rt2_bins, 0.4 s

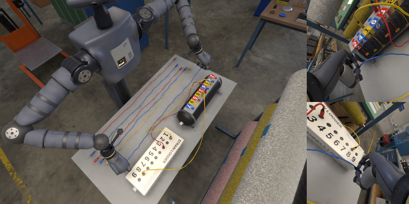R 405 -401 122, -4 -21 -98, 100 4 -5, 1, tips 17 35 106, 19 57 108, 6 45 63, -10 41 57, -22 42 51. L 395 425 151, -3 21 -98, -100 4 4, 1, tips 18 -35 106, 19 -57 107, 7 -45 63, -10 -42 56, -22 -42 51. Base. Camera 661 -359 978, -38 37 -85, 78 63 -8

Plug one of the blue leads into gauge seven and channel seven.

0 141 143 150 166 138 145 255 128 128 128 128 128 128 128 128 128 128 129 127 128 128 128 147 70 168 90 137 112 254 128 128 128 128 128 128 128 128 128 128 128 128 128 128 128 128 128 128
